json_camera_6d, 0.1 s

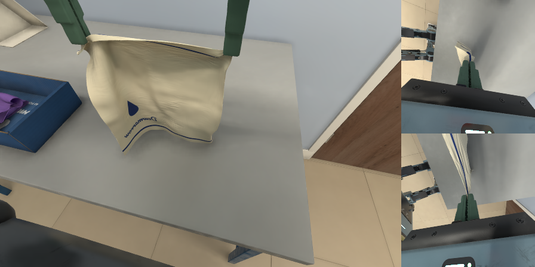R 40 -113 230, 0 61 79, 20 -78 60, 2. L -172 -141 258, 1 62 78, 14 -78 61, 2. Base. Head 14 52. Camera 367, 0 -62 -79
{"right": {"position": [0.040, -0.113, 0.230], "rotation": [-0.980, -0.157, 0.118, 0.197, -0.777, 0.598], "gripper": 0.002}, "left": {"position": [-0.172, -0.141, 0.258], "rotation": [-0.991, -0.103, 0.090, 0.137, -0.777, 0.615], "gripper": 0.002}, "base": [0.000, 0.000, 0.000], "head": [0.245, 0.907]}

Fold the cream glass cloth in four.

{"right": {"position": [0.037, -0.110, 0.218], "rotation": [-0.971, -0.191, 0.144, 0.239, -0.769, 0.593], "gripper": 0.001}, "left": {"position": [-0.178, -0.150, 0.252], "rotation": [-0.975, -0.171, 0.143, 0.223, -0.764, 0.605], "gripper": 0.001}, "base": [0.000, 0.000, 0.000], "head": [0.245, 0.907]}
